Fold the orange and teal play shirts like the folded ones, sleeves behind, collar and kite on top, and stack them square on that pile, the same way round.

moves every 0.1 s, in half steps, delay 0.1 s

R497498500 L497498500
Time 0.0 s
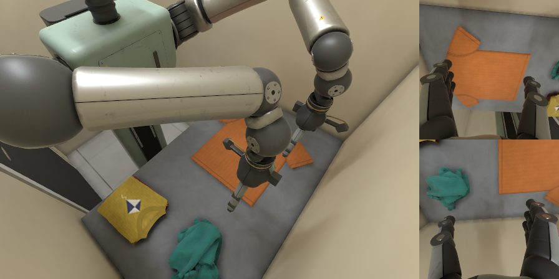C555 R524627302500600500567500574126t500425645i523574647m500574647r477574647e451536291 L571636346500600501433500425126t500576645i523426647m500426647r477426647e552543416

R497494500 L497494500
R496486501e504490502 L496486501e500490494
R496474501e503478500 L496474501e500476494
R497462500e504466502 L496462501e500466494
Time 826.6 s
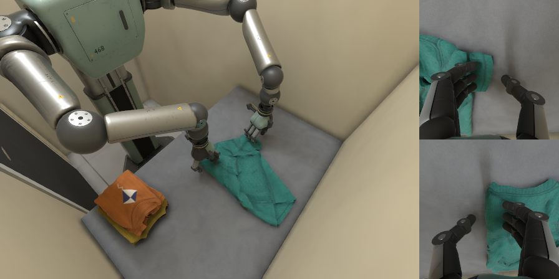C555 R494686349510599495569497572049t500466645i523533647m500533647r477533647e428586319 L552688387497600494586505550045t500532645i523470647m500470647r477470647e528578451

R497510500500500503500 L497508500
R497506500
L496500501
hold
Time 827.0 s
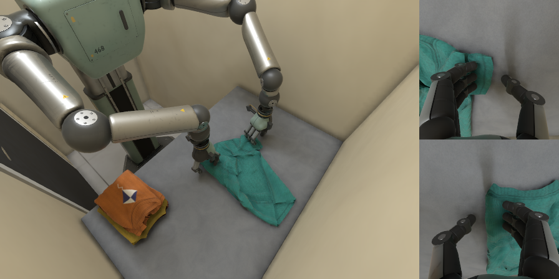C555 R494688349508600495570498572049t500466645i523533647m500533647r477533647e429587320 L552690387497600494586505550045t500532645i523470647m500470647r477470647e528579450

hold
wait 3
R497498497 L497496500
hold
hold
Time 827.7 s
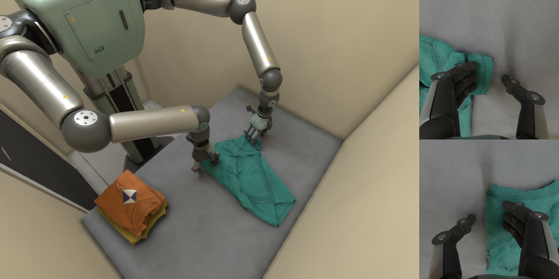C555 R494688349508600495569498572049t500466645i523533647m500533647r477533647e429587320 L552690387497600494586505550045t500532645i523470647m500470647r477470647e528579450

hold
R493500498
R489500493
R488498492
R490498490
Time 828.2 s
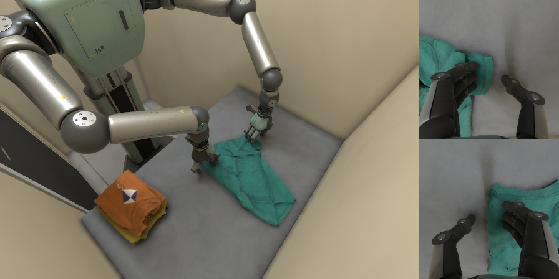C555 R493688348508600495569498572049t500466645i523533647m500533647r477533647e428587320 L552690387497600494586505550045t500532645i523470647m500470647r477470647e528579450

R490498490
R489498493
R489498493
R489498493
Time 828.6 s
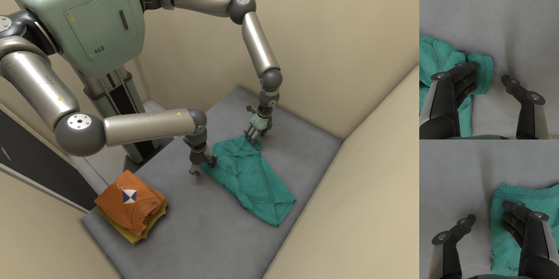C555 R491688346508600495569498572049t500466645i523533647m500533647r477533647e426587318 L552690387497600494586505550045t500532645i523470647m500470647r477470647e528579450

R489500493
R491500492
R488498492
R488498492
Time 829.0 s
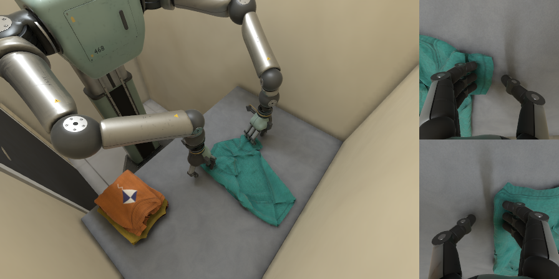C555 R489688345508600495569498572049t500466645i523533647m500533647r477533647e425587316 L552690387497600494586505550045t500532645i523470647m500470647r477470647e528579450

R491498492
R491498492
R489498493
R489498493
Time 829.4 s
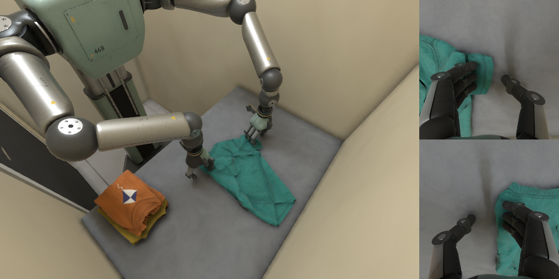C555 R488688343508600495569498572049t500466645i523533647m500533647r477533647e423587315 L552690387497600494586505550045t500532645i523470647m500470647r477470647e528579450

R493500495498498501500
hold
R497498500500500500500
hold
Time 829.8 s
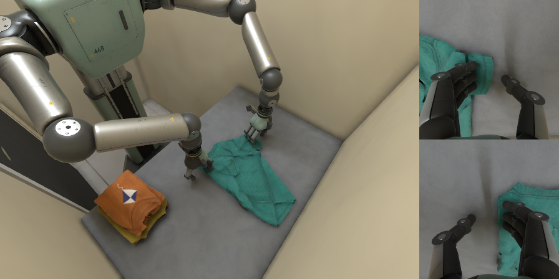C555 R487689342507600495569499573049t500466645i523533647m500533647r477533647e422587314 L552690387497600494586505550045t500532645i523470647m500470647r477470647e528579450

hold
hold
hold
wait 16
R498500501500500503500 L497500500
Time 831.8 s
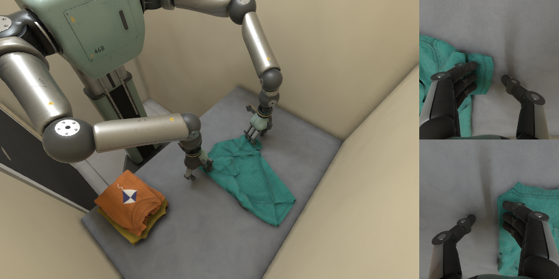C555 R487688342507600495569499572049t500466645i523533647m500533647r477533647e422587314 L552690387497600494586505550045t500532645i523470647m500470647r477470647e528579450

R498502501499500506500
R498502501498500507500 L497500500
R498502501498500507500 L498500501
hold
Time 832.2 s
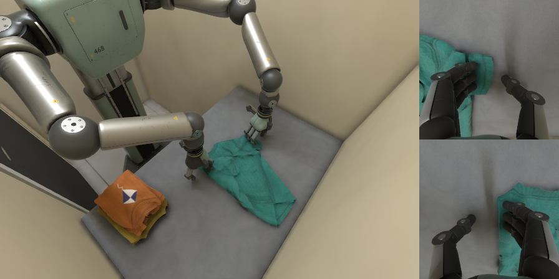C555 R487689342503600494569502572049t500466645i523533647m500533647r477533647e424587316 L552690387497600494586505550045t500532645i523470647m500470647r477470647e528579450

hold
Ri500501500
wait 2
L496500501
L496504501
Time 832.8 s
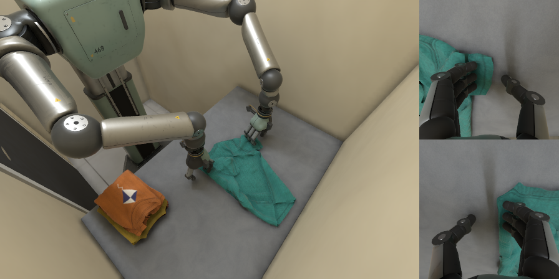C555 R487689342502600494569503572049t500466645i523533646m500533646r477533647e425587317 L552691387497600494586505550045t500532645i523470647m500470647r477470647e527579450

Rm500501500 L497506500
L497504500
L497506500
hold
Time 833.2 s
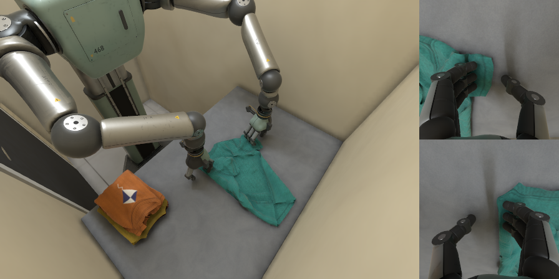C555 R487689342502600494569503572050t500466645i523533646m500533646r477533647e425587317 L552691387498600494586505550044t500532645i523470647m500470647r477470647e527580449

L497504500500500500500
Lt500501501i500499500
hold
Ri500500501
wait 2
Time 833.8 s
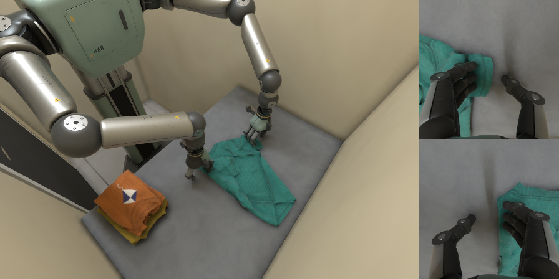C555 R487689342502600494569503572050t500466645i523533647m500533646r477533647e425587317 L552691387498600495586504550044t500532645i523470646m500470647r477470647e527580449

hold
Lt500502501
Lt500500501i500500501m500501500r500501500
Lt500496500i500504500m500505500r500504500
L498506501500500500500t500495500i500505500r500505500
Ri500501500 L497506500500500497500t500495500i500505500m500505500r500505500
L497504500t500495500i500505500m500505500r500505500
Lt500495500i500505500m500505500r500505500
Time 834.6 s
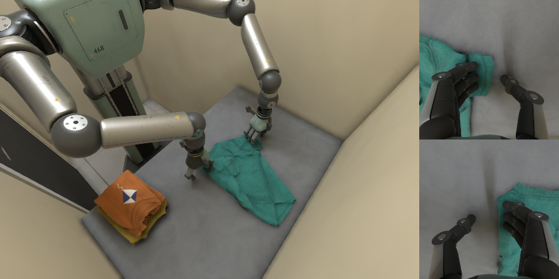C555 R487689342502600494569503572050t500466645i523533647m500533646r477533647e425587317 L552691387499600495586503550038t500529645i523472646m500474647r477474647e527580449

Lt500495500i500505500m500505500r500505500
Lt500495500m500505500r500505500
Rm500499500 Lt500495500i500505500m500505500r500505500
Lt500495500i500505500m500505500r500505500
